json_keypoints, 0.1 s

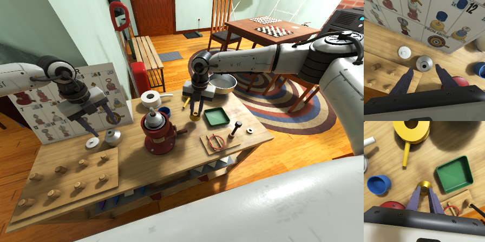R 525 -197 58, 1 0 -100, -56 -83 0, 26. L 522 218 94, 0 0 -100, 56 -83 0, 75. Base. Head -15 52. Camera 143 -20 520, 60 -16 -78, -26 -96 0
{"right": {"points": [524.5, -197.5, 178.0, 538.2, -178.4, 58.2, 512.3, -216.4, 57.9]}, "left": {"points": [522.6, 217.6, 213.7, 548.5, 178.4, 93.5, 495.7, 257.5, 93.9]}, "base": [0.0, 0.0, 0.000], "head": [-0.267, 0.901]}

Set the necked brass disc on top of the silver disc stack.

{"right": {"points": [519.9, -181.4, 227.0, 530.5, -166.6, 107.1, 510.2, -196.4, 107.0]}, "left": {"points": [522.4, 217.7, 213.7, 548.3, 178.5, 93.5, 495.5, 257.6, 93.9]}}
